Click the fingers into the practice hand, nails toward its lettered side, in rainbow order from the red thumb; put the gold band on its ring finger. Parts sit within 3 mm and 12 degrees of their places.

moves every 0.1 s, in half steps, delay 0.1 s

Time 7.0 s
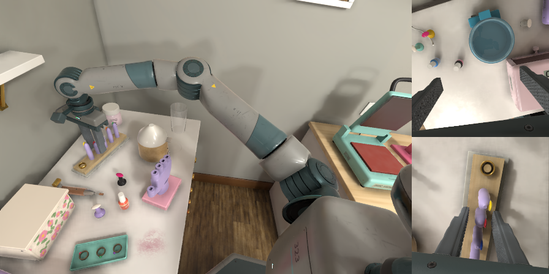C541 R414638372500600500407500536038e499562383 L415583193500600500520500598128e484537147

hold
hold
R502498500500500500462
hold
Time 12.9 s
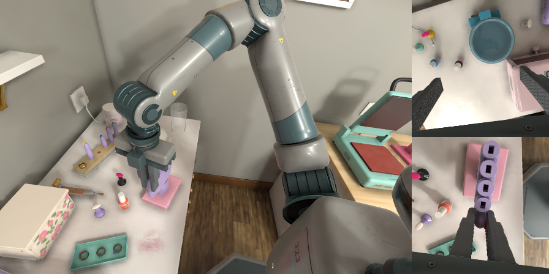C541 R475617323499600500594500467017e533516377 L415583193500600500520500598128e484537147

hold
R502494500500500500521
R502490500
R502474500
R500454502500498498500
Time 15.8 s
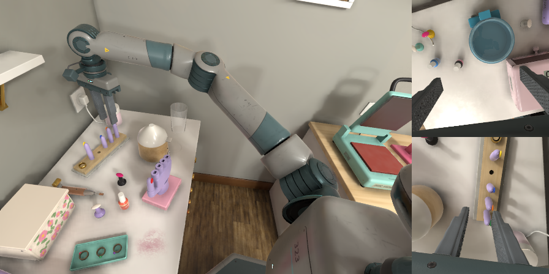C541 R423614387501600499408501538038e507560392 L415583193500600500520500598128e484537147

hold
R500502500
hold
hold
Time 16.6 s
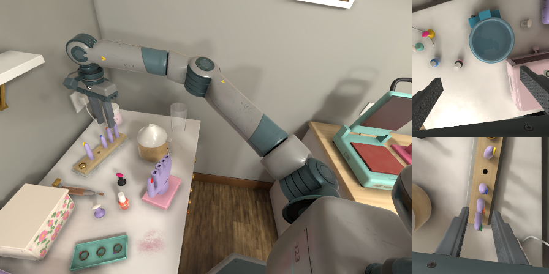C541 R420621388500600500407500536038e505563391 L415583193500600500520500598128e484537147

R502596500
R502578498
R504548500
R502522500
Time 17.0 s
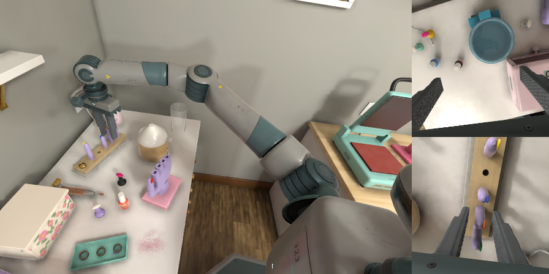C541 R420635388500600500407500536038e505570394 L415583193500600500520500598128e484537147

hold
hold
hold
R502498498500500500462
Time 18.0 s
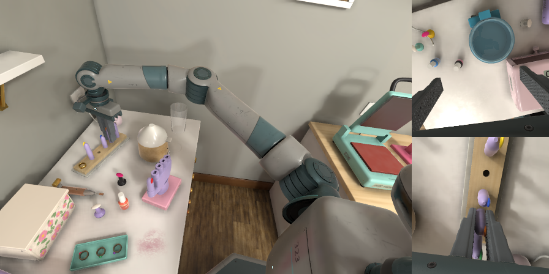C541 R420638388500600500407500536015e505572394 L415583193500600500520500598128e484537147

R504462500
R508430498
R518402494
R530372486
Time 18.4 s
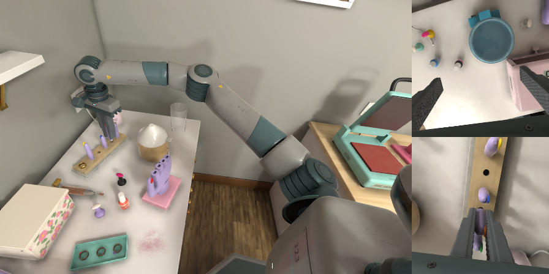C541 R420634388500600500407500536015e506569394 L415583193500600500520500598128e484537147

R542356476500506500500
R556362460500536500500
R566382444500572498500e540426500
R570414434500602498500e544428502
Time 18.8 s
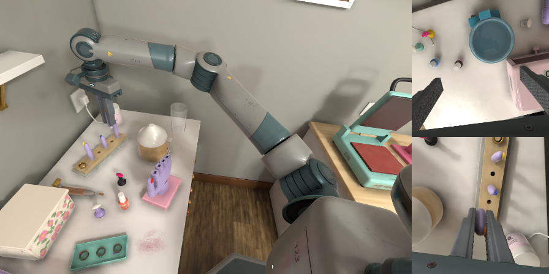C541 R425615385499600500408499539015e510559394 L415583193500600500520500598128e484537147

R570440428500618498500e542434500
R568458428500626500500e542446502
R568468426498628500500e540452502
R568470426498630500500e538454500
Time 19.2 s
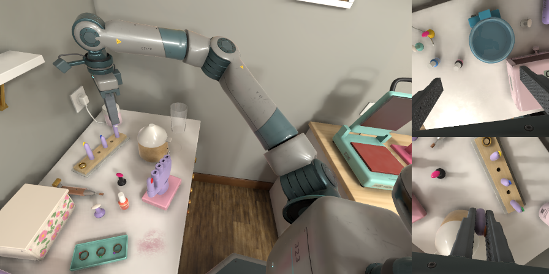C541 R437603373500600501451499587015e518549395 L415583193500600500520500598128e484537147

R568472424498632500500e538452496
R570472424498634500500e536448490
R570474422498634500500e536446486
R572476422498636500500e538442482
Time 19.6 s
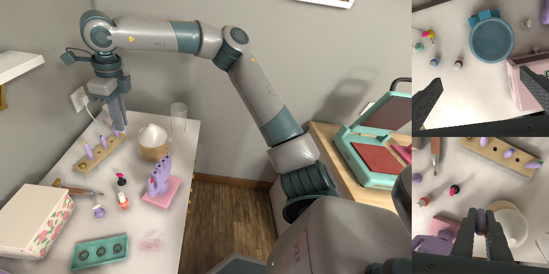C541 R447598362499600501518500598015e524541395 L415583193500600500520500598128e484537147

R574480422498638500500e538440478
R576484422498640498500e538438474
R578488420498640498500e540436468
R578494420498640498500e542432462
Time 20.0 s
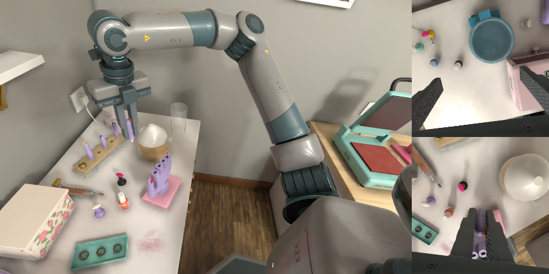C541 R458596350499600500579500561015e531531393 L415583193500600500520500598128e484537147

R582498418500642500500
R584502416500640500500
R580502422500612500500e536446460
R570504432498576500500e520472480
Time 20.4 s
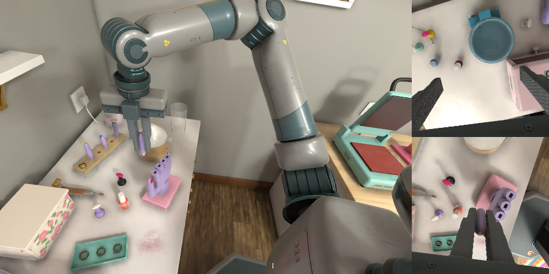C541 R470596337499600501600501492015e539520386 L415583193500600500520500598128e484537147

R550502454498540498500e506494496
R528502474
hold
hold
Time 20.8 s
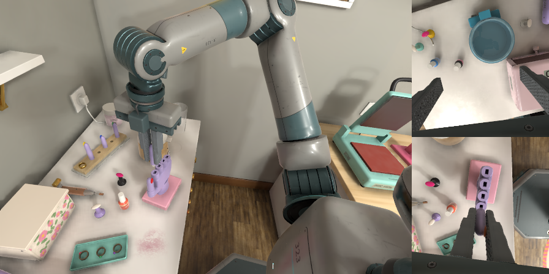C541 R477596330500600500595500468015e542516384 L415583193500600500520500598128e484537147

hold
hold
R502508500
R502520500500502502500
R502528500
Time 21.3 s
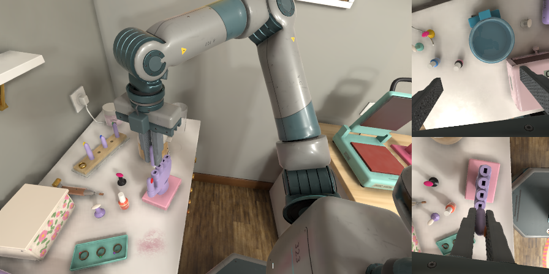C541 R477597330500600500595500468015e542517384 L415583193500600500520500598128e484537147

R502530500
R502530500
R502532500
R502532502
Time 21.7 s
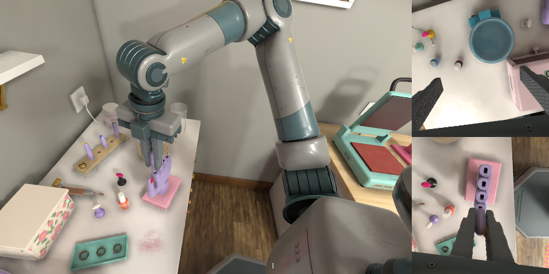C541 R477601330500600500594500467015e541518384 L415583193500600500520500598128e484537147

R502534502
R502532502
R502532500
R502524500
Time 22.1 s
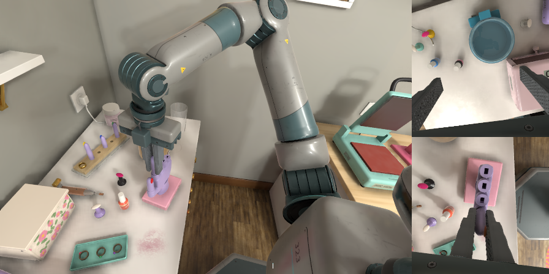C541 R477606330500600500594500467015e539519385 L415583193500600500520500598128e484537147

R502522500
R502514500
R502504500
R502498500
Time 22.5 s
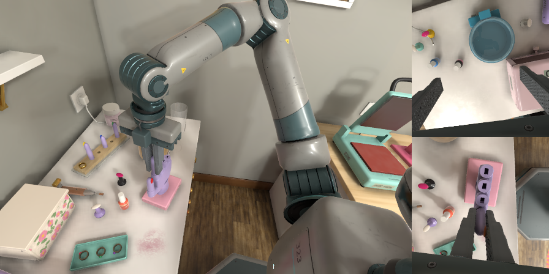C541 R477606330499600500594501467015e539519385 L415583193500600500520500598128e483537147

R502492500
hold
hold
hold
hold
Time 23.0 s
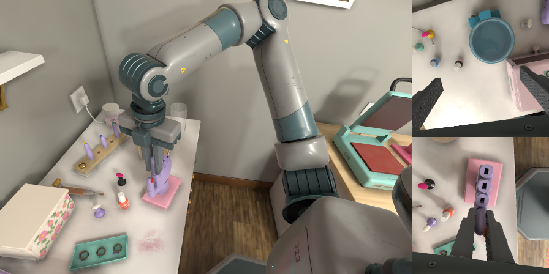C541 R477606330500600500594501467015e539519385 L415583193500600500520500598128e484537147

R502492500500500500523
R502490500
R504476500
R504456500
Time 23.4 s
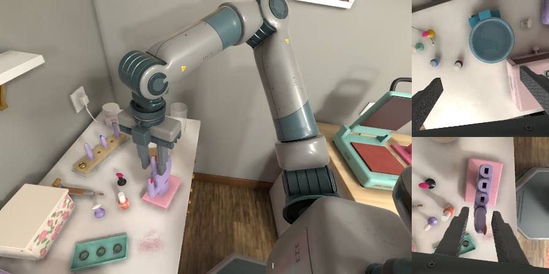C541 R477605330499600500594501467038e540519385 L415583193500600500520500598128e484537147

R502418500
R498388502500494500500e510494498
R476388516500470500500e488512506
R448410532500438500500e460532512
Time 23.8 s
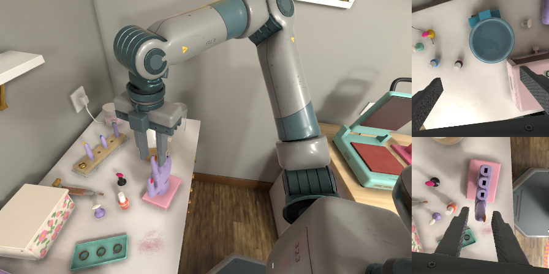C541 R477593330499600500595501468038e542517384 L415583193500600500520500598128e484537147

R424454546500404498500e438550518
R414490552500380498500e424562520
R414514552500372500500e424568520
R418524550502372500500e432560512
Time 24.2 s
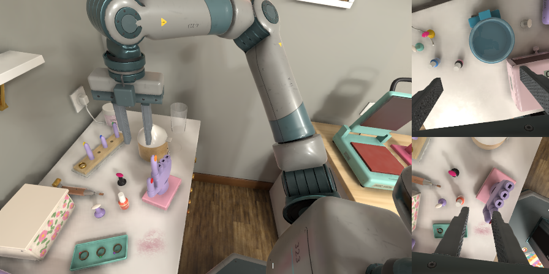C541 R466585336500600500599500516038e535523387 L415583193500600500520500598128e484537147

R420528548502372502500e436556506
R416528548502368502500e436556502
R414530550500362502500e434562502
R412532552500362500500e432564498
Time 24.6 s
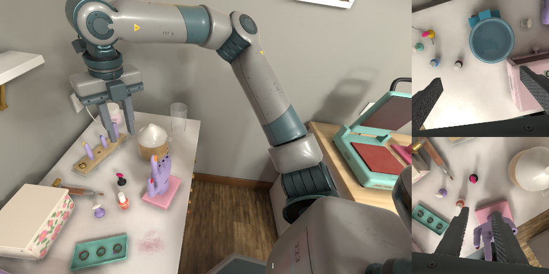C541 R453589343500600500566500575038e526532388 L415583193500600500520500598128e484537147

R412532552500362502500e434564496
R414534552502362502500e436560490
R414534550504362504500e440558488
R414538548506362506500e444556486
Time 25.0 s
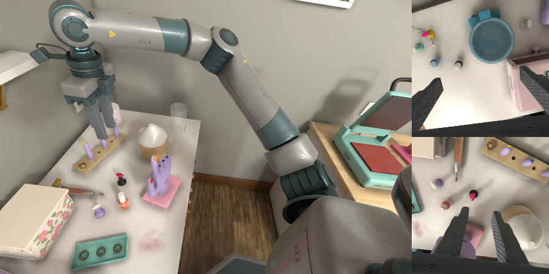C541 R439594351500600500499500600038e516541388 L415583193500600500520500598128e484537147

R414544546508362508500e448554486
R416552546510360510500e454556490
R416562544510366510500e456558490
R414578542512388510500
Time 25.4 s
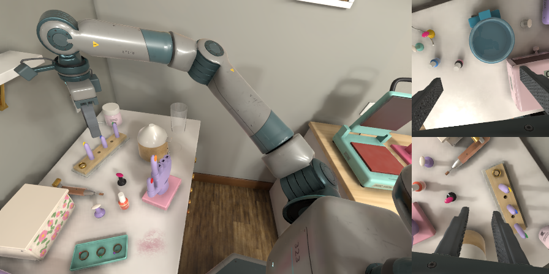C541 R426601358496600502432496574038e508549386 L415583193500600500520500598128e484537147

R416588538510416508500
R428584532508450506500
R448566524
R470540514
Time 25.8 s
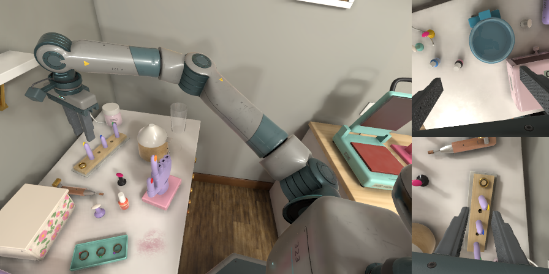C541 R413614364491600503408491537038e501558384 L415583193500600500520500598128e484537147

hold
hold
R500500500500500502500
R502498500
hold
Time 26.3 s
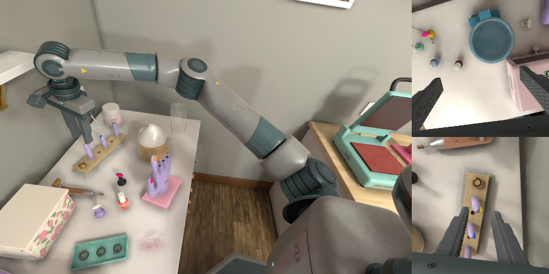C541 R410618365490599504407489535038e499561383 L415583193500600500520500598128e484537147

R504508500
R504532498498500496500
R504562498496500492500
R504590498494500486500
R504602498494500486500
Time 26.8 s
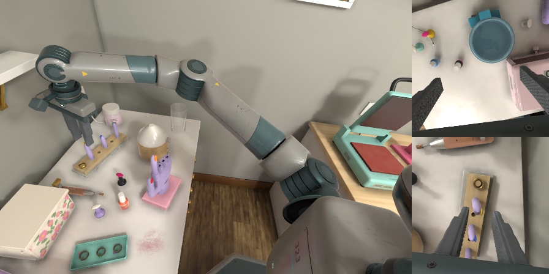C541 R410621364492600503407491535038e498563383 L415583193500600500520500598128e484537147

R506592498494500488500
R506568498496500492500
R504540498
hold
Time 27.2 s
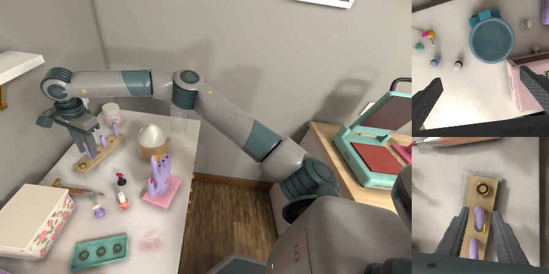C541 R411636364499600500406499535038e495571383 L415583193500600500520500598128e484537147

R502506500
hold
hold
R504498500500500500462
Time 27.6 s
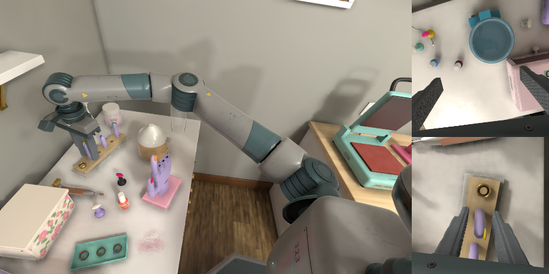C541 R411638364499600500406499535038e495573383 L415583193500600500520500598128e484537147

hold
hold
hold
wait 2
R502480500
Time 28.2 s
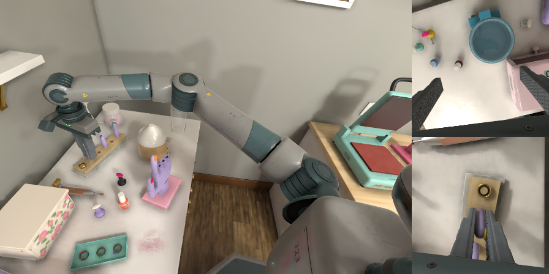C541 R411638364500600500406500535015e495573383 L415583193500600500520500598128e484537147

R504462500
R516434494502500506500
R532412488504500510500e534446520
R556388480504500510500
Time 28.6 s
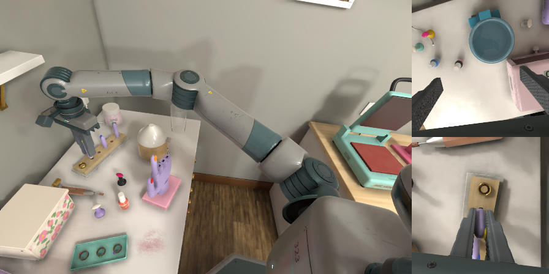C541 R412633364498600500406498535015e495570383 L415583193500600500520500598128e484537147

R576372474502506506500
R586370468498536500500
R586380468496574496500
R582394468494610494500
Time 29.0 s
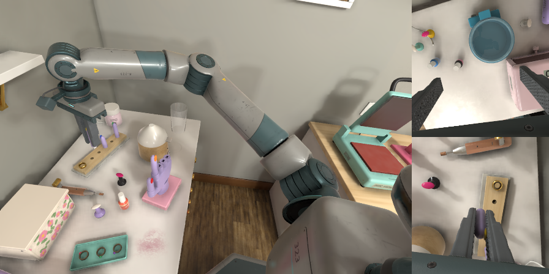C541 R422614360494600502410494543015e504559388 L415583193500600500520500598128e484537147

R578406468492632492500e534434496
R576414468492642494500e536434494
R574418468494646494500e538432492
R574420468496646496500e542434492
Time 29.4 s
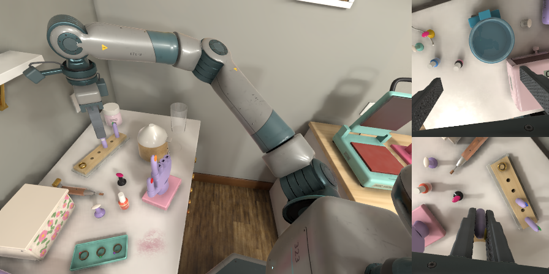C541 R434600355498600501456499590015e511549389 L415583193500600500520500598128e484537147

R574422468498648498500e546432492
R578426466500648498500e552432492
R582432466500648498500e556432492
R588442462500648500500e562434492
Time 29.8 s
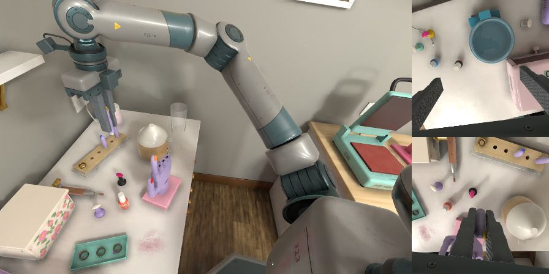C541 R445588350499600500532500595015e519538388 L415583193500600500520500598128e484537147

R592454460500648500500e568436494
R596466458498648500500e572438494
R600478458498648500500e576438492
R604488458498646500500e580440490
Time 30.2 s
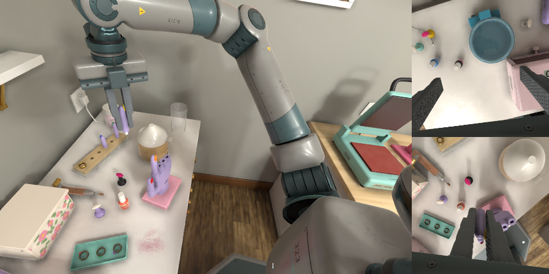C541 R458581344499600501589501545015e529528388 L415583193500600500520500598128e484537147

R606494459498640498500
R598498460498608498500e564464498
R584500466498572498500e542486508
R558500476e520502512
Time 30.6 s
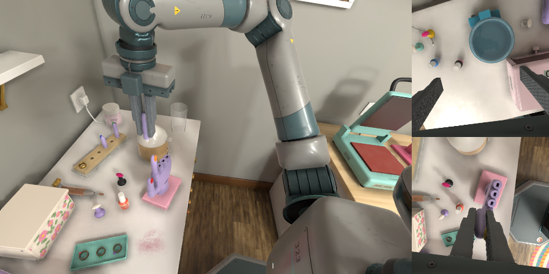C541 R474580337499600500597501478015e543519387 L415583193500600500520500598128e484537147

hold
hold
hold
hold
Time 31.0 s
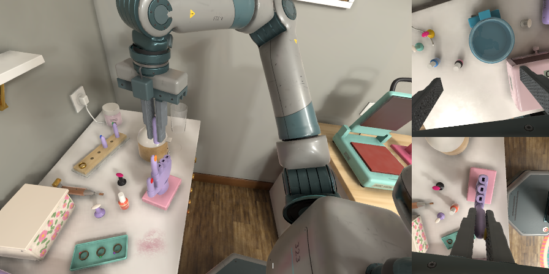C541 R479581335500600500595500468015e546519388 L415583193500600500520500598128e484537147

hold
R504522502
R504546502
R504578504
R502596502
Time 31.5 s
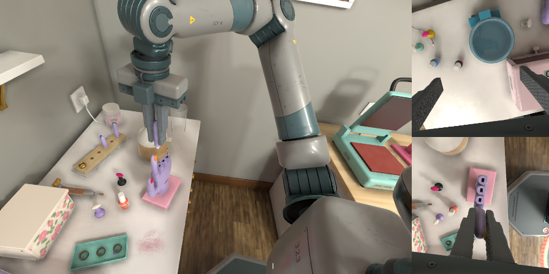C541 R479584335500600500595500468015e545520389 L415583193500600500520500598128e484537147

R502594502
R502580500
R502560500
R504546500
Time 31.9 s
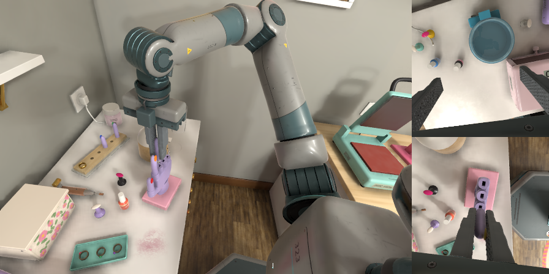C541 R479598336500600500595500468015e542524392 L415583193500600500520500598128e484537147

R502536500
R504534500
R502532500
R502532500
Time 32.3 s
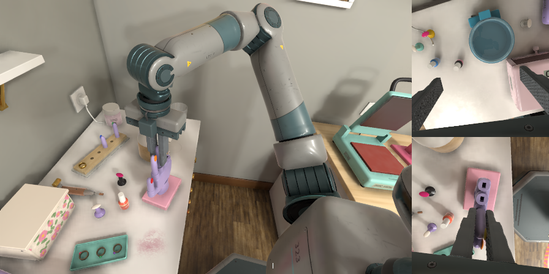C541 R479605336500600500595500468015e541526394 L415583193500600500520500598128e484537147

R502524500
R504522502
R504514502
R504504502
